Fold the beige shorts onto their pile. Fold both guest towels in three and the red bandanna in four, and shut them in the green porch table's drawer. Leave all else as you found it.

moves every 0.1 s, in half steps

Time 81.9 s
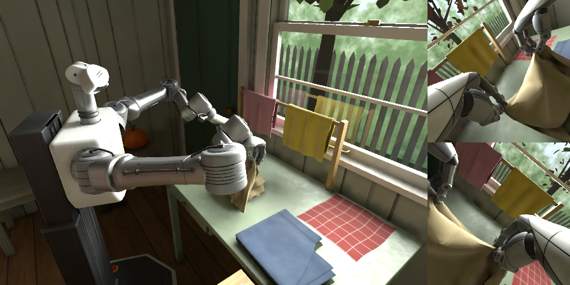C527 R538645489505600504577493563000t519551631i526563636m505561635r489556632e500584383 L512644531507600500400507497000t520442629i529435637m505453630r489448631e434599606

R562474541500500500500t503530482 L563476540500494500500t502476484
R569470545t503530482 L571472546500494500500t502476484
R572468547500500500500t503530482e511488574 L574470549500494500500t502476484
R576468550t503530482e509490580 L574468549500494500500t502476484e520484485
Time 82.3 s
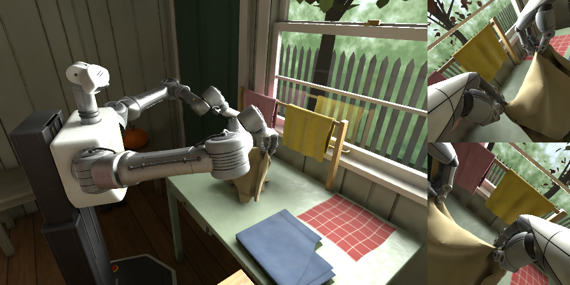C527 R551640498504600504577494563000t519551631i526563636m505561635r489556632e502581396 L525640539506600500400506493000t520442629i529435637m505453630r489448631e437597604

R574468549t503530482 L572468547501494498500t502476485e527488481
R568468544t503530482 L568472544501494498500t502476485e527492481
R560470540500500497500t503530482 L563474540501494498500t502476484
R551478532t503530482 L551478532501496498500t502476484
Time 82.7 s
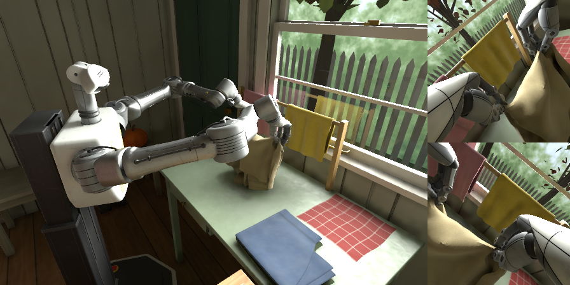C527 R566634509503600504577495563000t519551631i526563636m505561635r489556632e503581413 L541634550505600500401504489000t520442629i529435637m505453630r489448631e442594601

R533486523t503530482 L532484521501496498500t502476484
R501504506t503530482 L501504506t502476484
R472520490t503530482 L474522491t502476484
R456534481t503530482 L456534481t502476484
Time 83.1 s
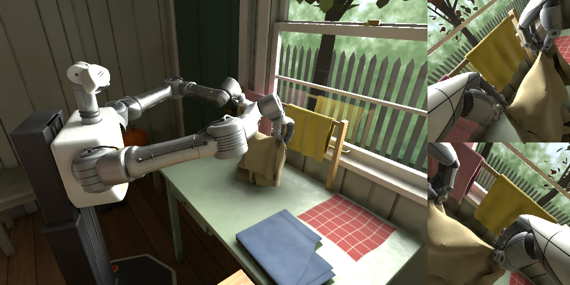C527 R570635512504600503577495563000t519551631i526563636m505561635r489556632e503582416 L544635553505600501401505487000t520442629i529435637m505453630r489448631e442595600

R450540479t503530482 L450538479t502476485
R447542479t503530482e503510469 L449542481t502476485
R446538481t503530482e502510470 L446538481500500500500t502476484
R441528480t503530482 L440528481498502499500t502476484
